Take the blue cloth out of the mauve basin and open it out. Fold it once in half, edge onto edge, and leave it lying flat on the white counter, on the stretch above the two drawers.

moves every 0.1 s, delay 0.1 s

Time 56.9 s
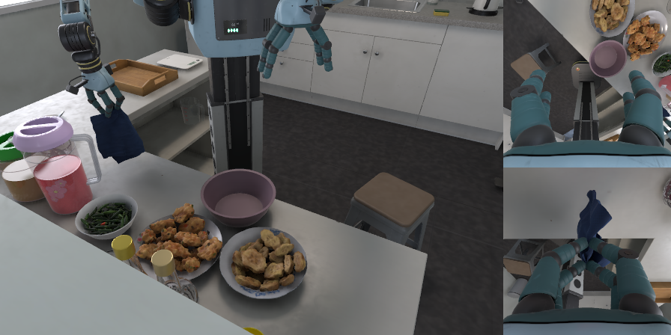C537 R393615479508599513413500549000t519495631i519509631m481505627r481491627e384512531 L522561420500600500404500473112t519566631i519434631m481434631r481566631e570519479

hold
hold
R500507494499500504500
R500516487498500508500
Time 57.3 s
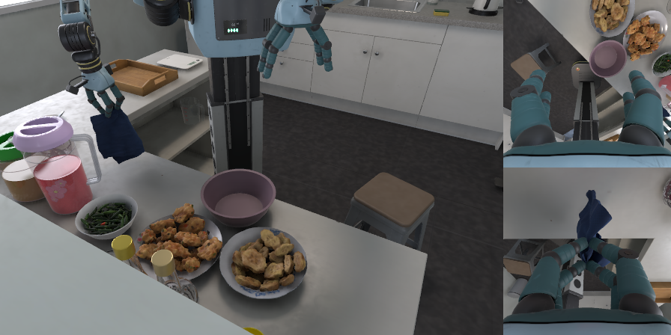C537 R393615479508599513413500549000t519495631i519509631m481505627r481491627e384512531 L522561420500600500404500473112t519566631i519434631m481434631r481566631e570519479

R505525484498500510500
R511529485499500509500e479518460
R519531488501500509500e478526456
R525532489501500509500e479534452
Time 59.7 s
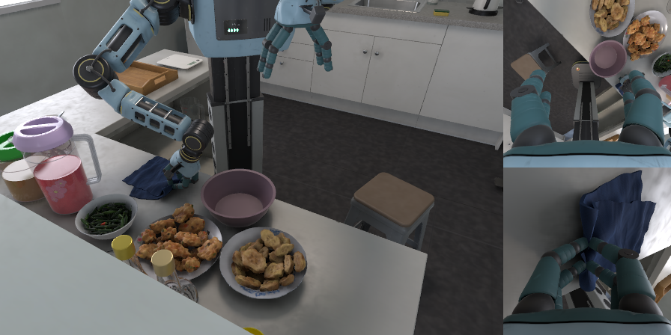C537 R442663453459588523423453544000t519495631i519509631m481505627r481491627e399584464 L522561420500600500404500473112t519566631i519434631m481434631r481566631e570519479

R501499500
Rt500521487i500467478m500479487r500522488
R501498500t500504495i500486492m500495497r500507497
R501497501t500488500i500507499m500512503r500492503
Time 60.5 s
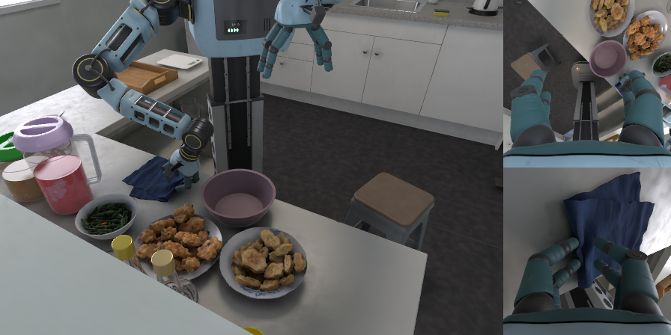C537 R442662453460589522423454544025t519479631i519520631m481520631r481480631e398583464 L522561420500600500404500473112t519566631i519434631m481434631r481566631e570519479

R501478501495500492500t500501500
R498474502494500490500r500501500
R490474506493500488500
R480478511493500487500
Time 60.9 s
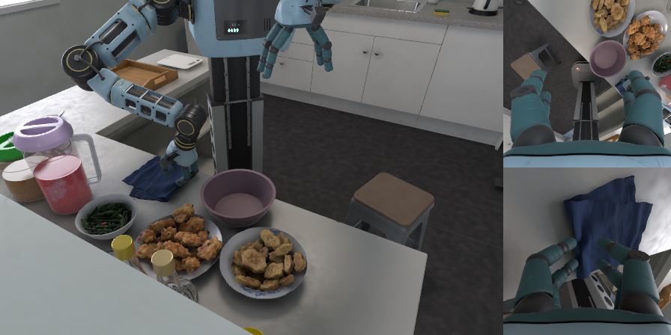C537 R442655452469594517419465546028t519478631i519522631m481522631r481478631e392578466 L522561420500600500404500473112t519566631i519434631m481434631r481566631e570519479

R469483517493500486500
R462488520493500487500
R458495522493500488500
R457501522494500490500
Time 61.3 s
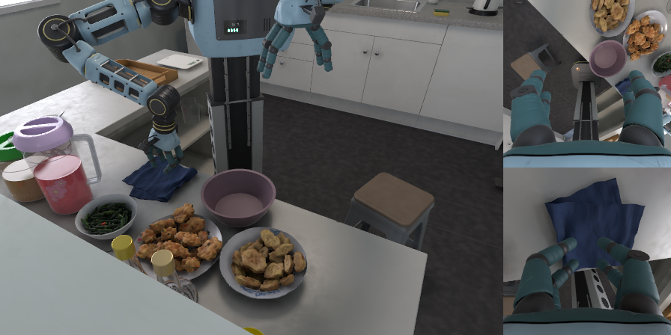C537 R431649458485599508414483549027t519478631i519522631m481522631r481479631e378563477 L522561420500600500404500473112t519566631i519434631m481434631r481566631e570519479

R458507522495500491500
R460512521496500493500
R460516520497500494500
R463517519497500494500
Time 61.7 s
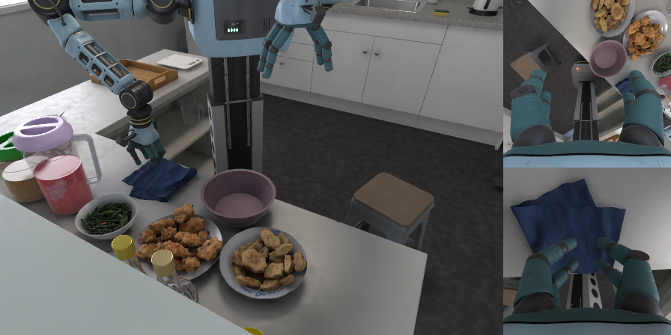C537 R417653465495600502413495549027t519478631i519522631m481522631r481479631e371545489 L522561420500600500404500473112t519566631i519434631m481434631r481566631e570519479

R474512514
R487505508
hold
hold
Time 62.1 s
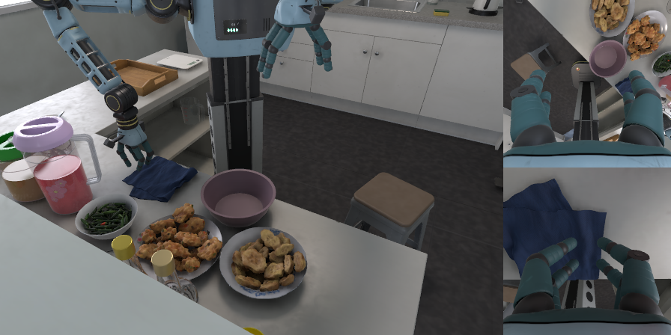C537 R408656469500600500413500549027t519478631i519522631m481522631r481479631e371539492 L522561420500600500404500473112t519566631i519434631m481434631r481566631e570519479

hold
hold
hold
R501500501
hold
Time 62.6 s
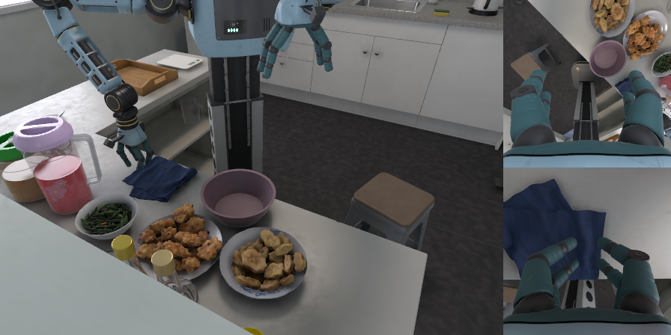C537 R408656469500600500413500549027t519478631i519522631m481522631r481479631e371539492 L522561420500600500404500473112t519566631i519434631m481434631r481566631e570519479

hold
hold
R500508500
R498516498
R498520498
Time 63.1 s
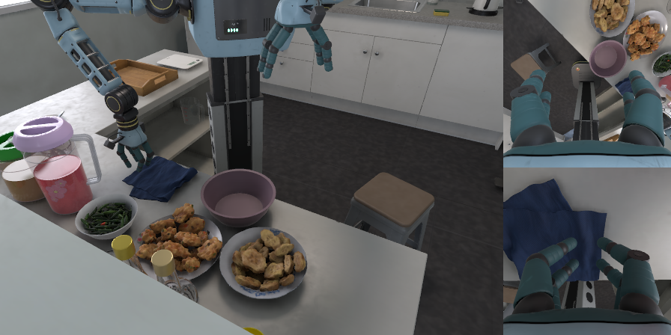C537 R408658469500600500413500549027t519478631i519522631m481522631r481479631e371539492 L522561420500600500404500473112t519566631i519434631m481434631r481566631e570519479

R498519498
R499517500
R500514501
R501508501
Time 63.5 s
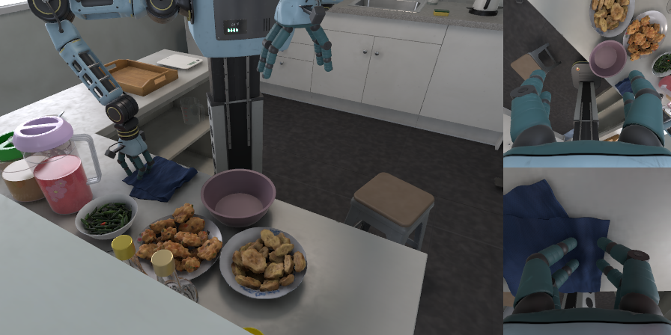C537 R407665468500600500413500549027t519478631i519522631m481522631r481479631e371545489 L522561420500600500404500473112t519566631i519434631m481434631r481566631e570519479

R501504501
Rr500499500
R500502501
Rm500499500
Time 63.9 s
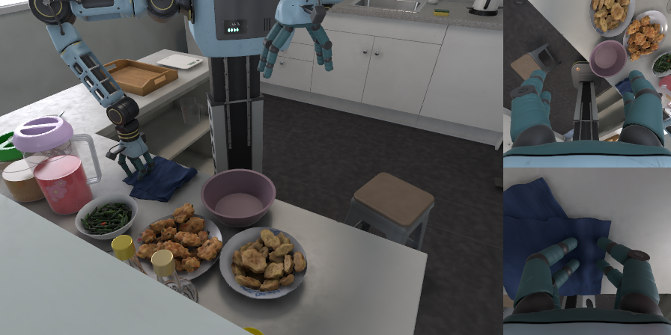C537 R407666468500600500413500549027t519479631i519522631m481522631r481479631e371547489 L522561421500600500404500473112t519566631i519434631m481434631r481566631e570519479

Rt500504501i500494500m500495500r500504500
hold
Rt500504500m500495500
Rt500505500i500494500m500495500r500505500
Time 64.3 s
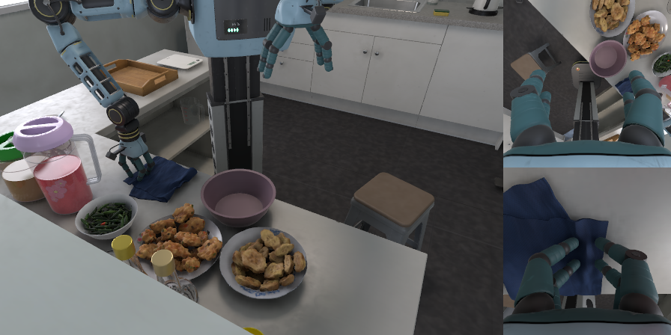C537 R408666467500600499413500549020t519481631i519518631m481519631r481482631e371547489 L522561420500600500404500473112t519566631i519434631m481434631r481566631e570519479

Rt500505500i500494500m500495500
Rt500505500i500494500m500495500r500504500
Rt500505500i500494500m500495500r500504500
Rt500505500i500494500m500495500r500504500
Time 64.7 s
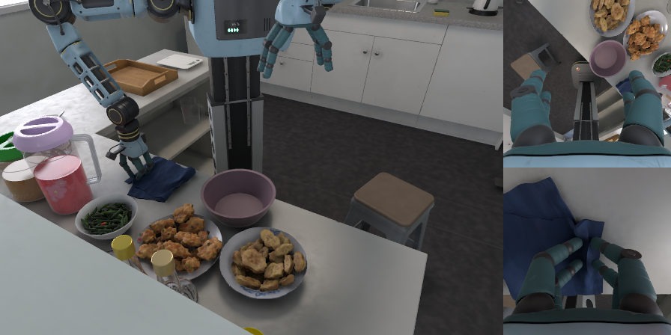C537 R407666467500600499413500549009t519487631i519512631m481514631r481486631e371547489 L522561420500600500404500473112t519566631i519434631m481434631r481566631e570519479

Rt500505500i500495500m500495500r500504500
Rt500504500i500495500m500495500r500504500
Rt500505500i500495500m500495500r500504500
Rt499500500i500494499m500495500r500504500
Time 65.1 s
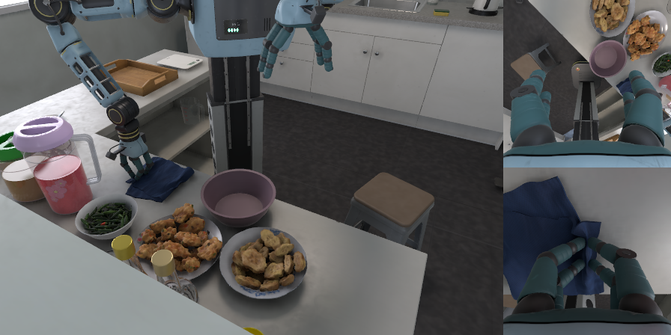C537 R407666467500600499413500549000t519491631i519507632m481509631r481489631e371547489 L522561420500600500404500473112t519566631i519434631m481434631r481566631e570519479

Ri500498499m500495500r500499500
Rm500494500
Rt500505498i500491496m500492496r500508497
Rt501516492i500477487m500479487r500523488
Rt501524486i500465475m500468475r500536477
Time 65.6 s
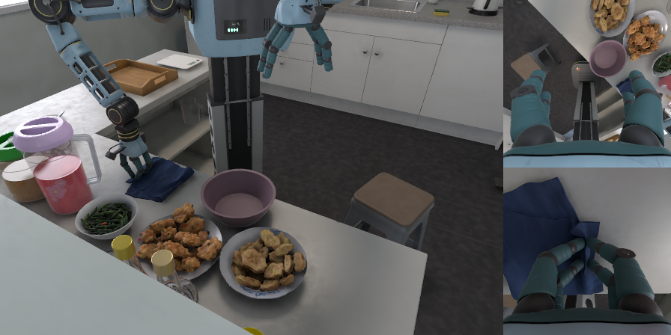C537 R407666468500600500413500549000t518490631i519506631m481506631r481489631e371547489 L522561420500600500404500473112t519566631i519434631m481434631r481566631e570519479

Rt500527484i500462470m500464471r500538473
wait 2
R500500501 L500498501
R500494501e500495500 L500492501e500493500
R500486501e500487500 L500484501e500484500
R501476501e500477501 L501475502e500476500
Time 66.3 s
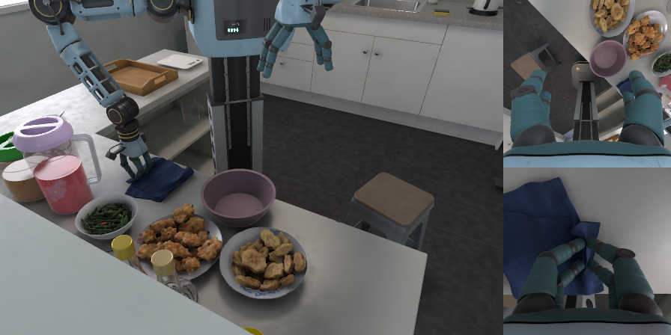C537 R407666468500600500413500549000t518491631i519506631m481506631r481490631e371546489 L522560420500600500404500473112t519566631i519434631m481434631r481566631e569518479

R501468502e500471502 L502469503e498473500
R501469502e500471502 L502469503e498474500
R501471502e500473501 L501471502e498475499
R501474501e500475499 L501474501e498475499
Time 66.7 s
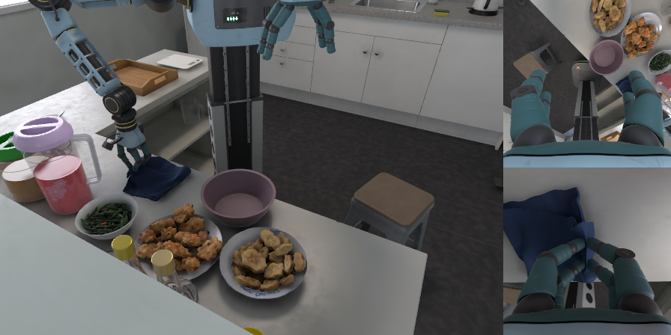C537 R407656468500600500413500549000t518491631i519506631m481506631r481490631e371537489 L522551420500600500404500473112t519566631i519434631m481434631r481566631e569509479

R500474501e500475499 L500475501e499475499
R500474501e500475499 L501474501e499474500
R501475501e500476499 L501475502e500475499
R501480501e501480497 L501480502e501476499
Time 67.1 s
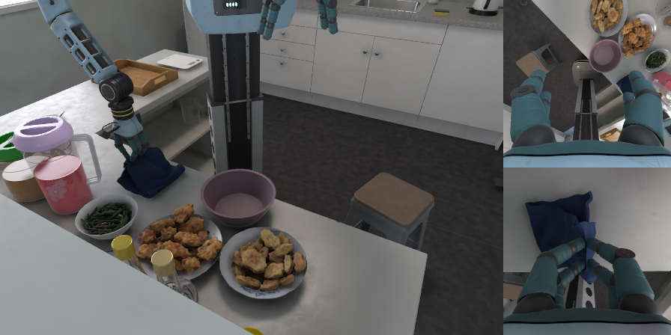C537 R407647468500600500413500549000t518491631i519506631m481506631r481490631e371528489 L522541420500600500404500473112t519566631i519434631m481434631r481566631e569500479

R501488501 L501488502
hold
hold
hold
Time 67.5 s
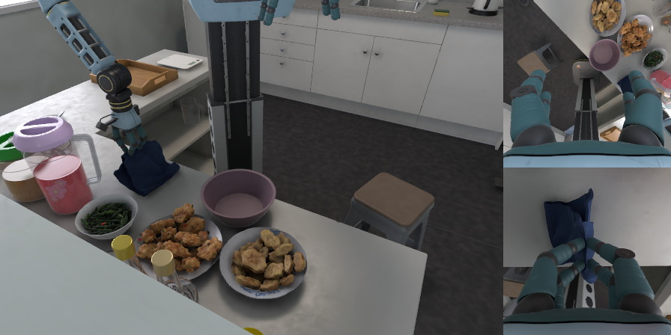C537 R407642468500600500413500549000t518491631i519506631m481506631r481490631e371523489 L522536420500600500404500473112t519566631i519434631m481434631r481566631e570494479

hold
hold
hold
Rt500526485m500470478r500532479
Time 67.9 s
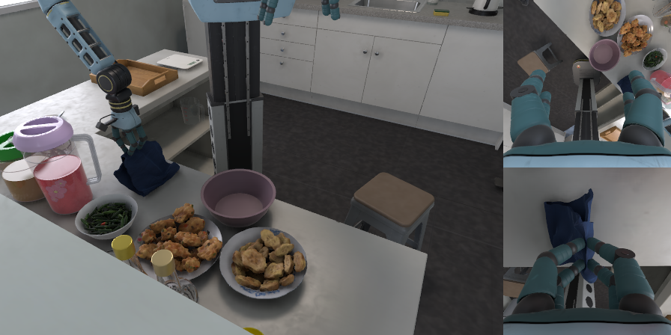C537 R407642468500600500413500549000t518491631i519506631m481506631r481490631e371523489 L522536420500600500404500473112t519566631i519434631m481434631r481566631e570494479

Rt500525486m500505500r500495500
hold
hold
hold
hold
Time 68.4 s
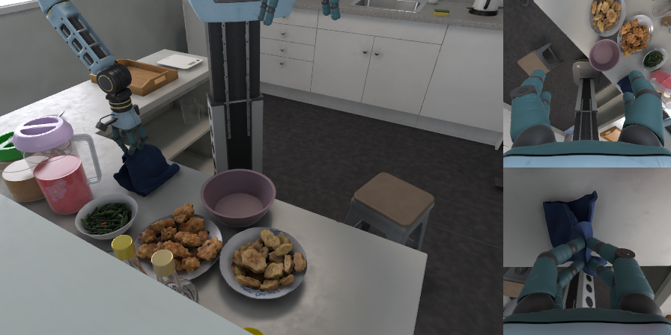C537 R407642468500600500413500549000t518491631i519506631m481509631r481487631e371523489 L522536420500600500404500473112t519566631i519434631m481434631r481566631e570494479

hold
hold
hold
hold
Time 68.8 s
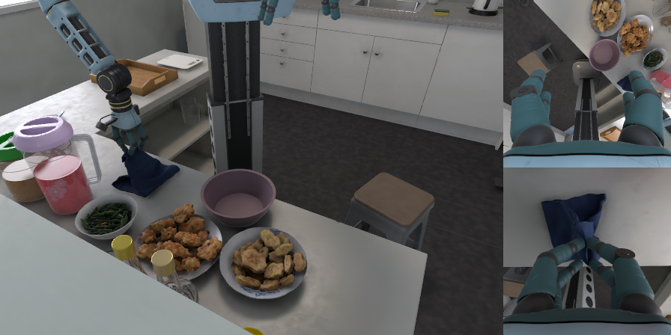C537 R407642468500600500413500549000t518491631i519506631m481511631r481485631e371523489 L522536420500600500404500473112t519566631i519434631m481434631r481566631e570494479

hold
hold
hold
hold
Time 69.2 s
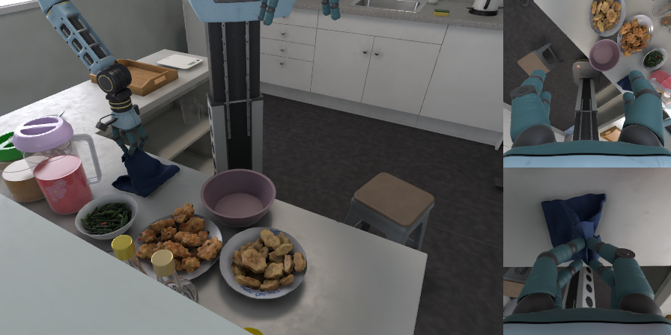C537 R407642468500600500413500549000t518491631i519506631m481511631r481485631e371523489 L522536420500600500404500473112t519566631i519434631m481434631r481566631e570494479

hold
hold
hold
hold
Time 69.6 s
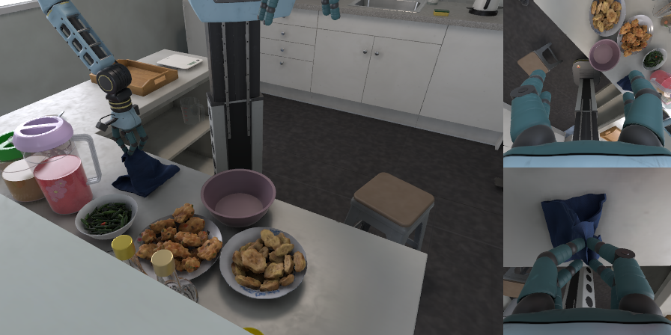C537 R407642468500600500413500549000t518491631i519506631m481511631r481485631e371523489 L522536420500600500404500473112t519566631i519434631m481434631r481566631e570494479

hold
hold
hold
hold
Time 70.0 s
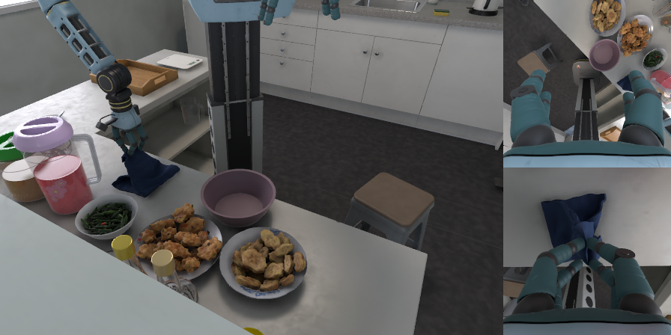C537 R407642468500600500413500549000t518491631i519506631m481511631r481485631e371523489 L522536420500600500404500473112t519566631i519434631m481434631r481566631e570494479

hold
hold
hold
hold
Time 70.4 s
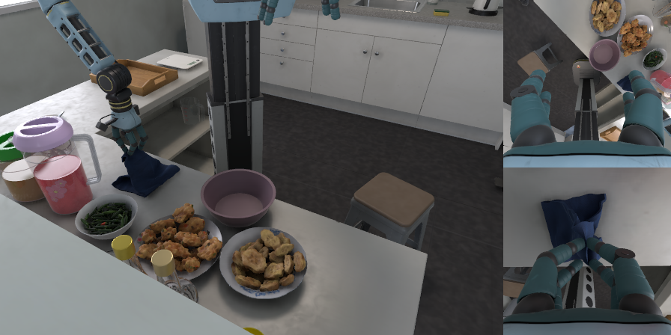C537 R407642468500600500413500549000t518491631i519506631m481511631r481485631e371523489 L522536420500600500404500473112t519566631i519434631m481434631r481566631e570494479

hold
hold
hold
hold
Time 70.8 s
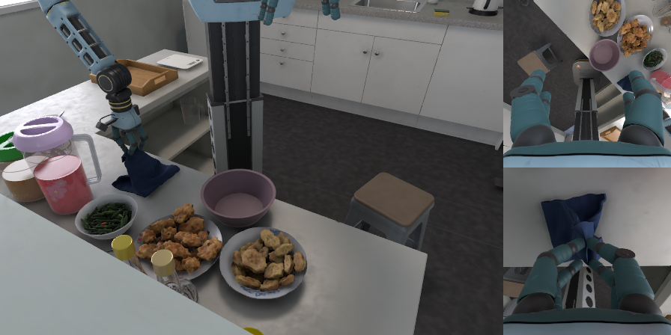C537 R407642468500600500413500549000t518491631i519506631m481511631r481485631e371523489 L522536420500600500404500473112t519566631i519434631m481434631r481566631e570494479

R501500502496500502500
R501501502493500504500
R502503503490500506500
R502503502490500506500
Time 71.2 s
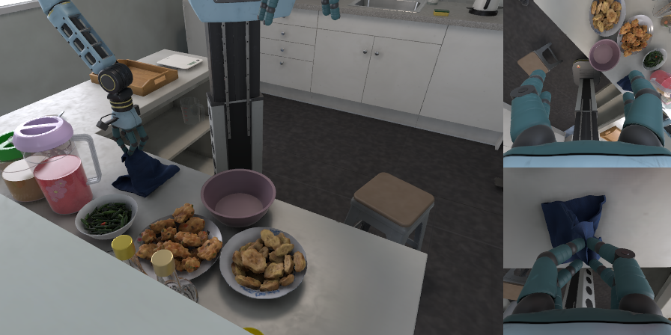C537 R407642468498600496413500549000t518491631i519506631m481511631r481485631e371523489 L522536420500600500404500473112t519566631i519434631m481434631r481566631e570494479

R502502502492500504500
R501500501
hold
hold
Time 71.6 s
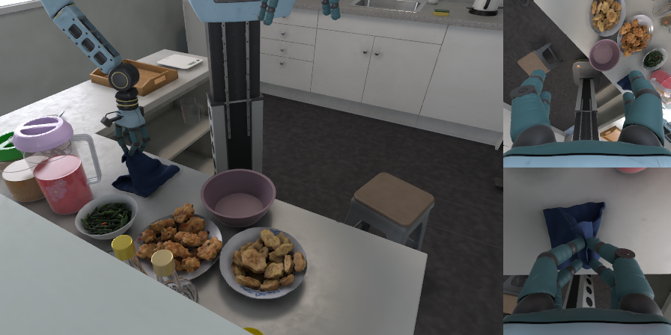C537 R407643468493599487413500549000t518491631i519506631m481511631r481485631e371525488 L522536420500600500404500473112t519566631i519434631m481434631r481566631e570494479

hold
Rm500491496r500512496
hold
Rr500512496
hold
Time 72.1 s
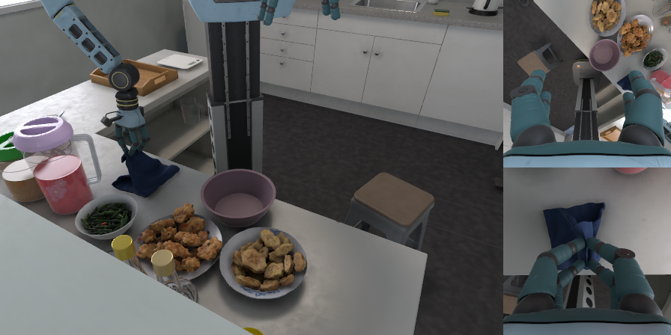C537 R407643468492599486413500549000t518491631i519506631m481507629r481491629e371525488 L522536420500600500404500473112t519566631i519434631m481434631r481566631e570494479

hold
hold
hold
hold
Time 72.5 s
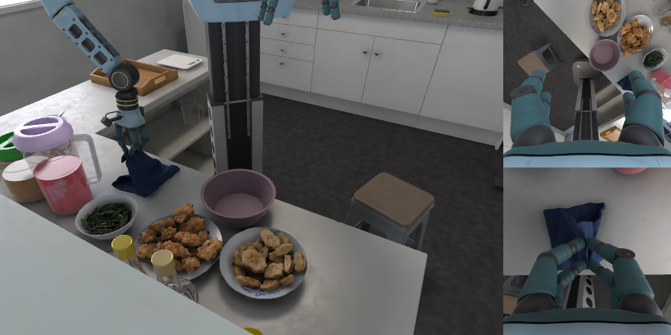C537 R407643468492599486413500549000t518491631i519506631m481507629r481492629e371525488 L522536420500600500404500473112t519566631i519434631m481434631r481566631e570494479

hold
hold
hold
hold
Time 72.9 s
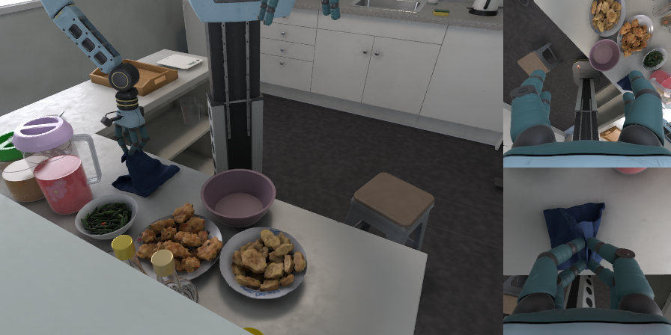C537 R407643468492599486413500549000t518491631i519506631m481507629r481492629e371525488 L522536420500600500404500473112t519566631i519434631m481434631r481566631e570494479

R507485496502500499500
R515472490505500497500
R521461486506500496500
R524458485506500496500
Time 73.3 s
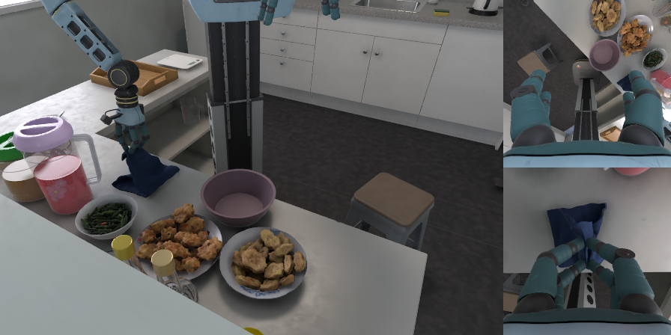C537 R409639466494599489413500549000t518491631i519506631m481507629r481492629e371522489 L522536420500600500404500473112t519566631i519434631m481434631r481566631e570494479

R526455484505500497500
R527454483504500498500
R527454482504500498500
R528454482504500498500
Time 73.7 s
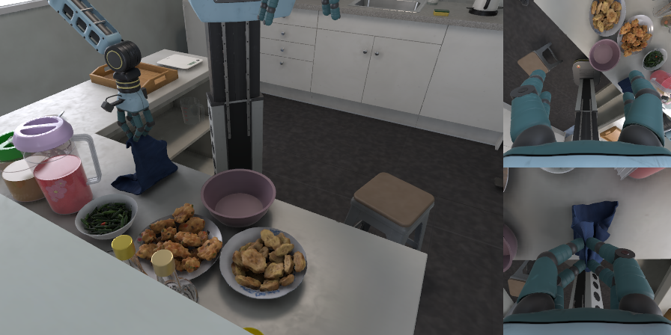C537 R418624460497600495413500549000t518491631i519506631m481507629r481492629e371517491 L522536420500600500404500473112t519566631i519434631m481434631r481566631e570494479

R528453482503500498500
R529453482502500498500
R529453483502500499500
R529453483502500499500
